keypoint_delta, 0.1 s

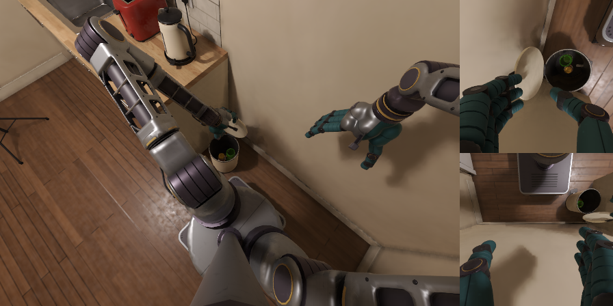R 437 666 290, 0 100 0, -73 0 68, 202, tips 0 -119 232, 37 116 235, 0 116 235, -37 116 235. L -26 1055 601, 22 91 36, -43 42 -80, 68, tips 0 49 232, 37 -47 234, 0 -47 235, -37 -47 235. Camera 1699, 0 93 36, 100 0 0

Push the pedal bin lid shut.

R500500500500501502500501502t500500500i500500500m500500500r500500500 L521493540499501508504491511t500500500i500500500m500500500r500499500
